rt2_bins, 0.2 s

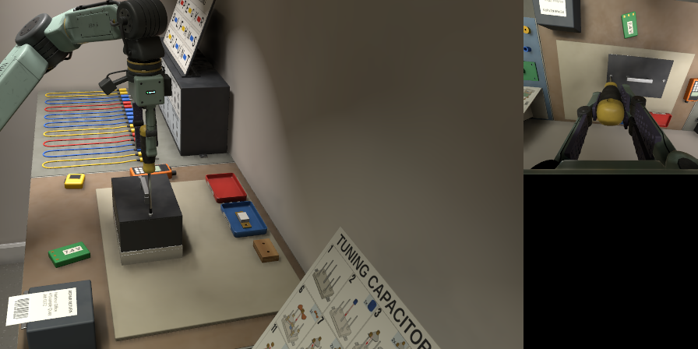R 608 -54 291, 3 0 -100, -9 100 0, 31. Base. Camera 473 -1078 750, 31 84 -45, 95 -31 7

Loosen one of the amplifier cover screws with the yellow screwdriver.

0 129 128 128 128 128 220 209 128 128 128
